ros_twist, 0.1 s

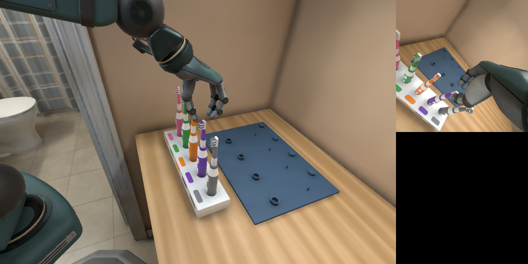R 400 -285 243, -5 -6 -100, 81 -58 0, 25, tips 15 27 124, 21 67 125, 4 68 125. Base. Camera 53 -459 485, 70 38 -61, 49 -87 2

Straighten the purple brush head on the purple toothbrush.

twist: {linear: {x: 0.000, y: 0.002, z: -0.065}, angular: {x: -0.01, y: 0.00, z: 0.10}}
gripper: {position: 0.028}
thumb: {thumb_x: 0.000, thumb_y: 0.000, thumb_z: 0.000}
index: {index_x: 0.000, index_y: 0.000, index_z: 0.000}
middle: {middle_x: 0.000, middle_y: 0.000, middle_z: 0.000}
cmd_vel: {linear: {x: 0.000, y: 0.000}, angular: {z: 0.00}}
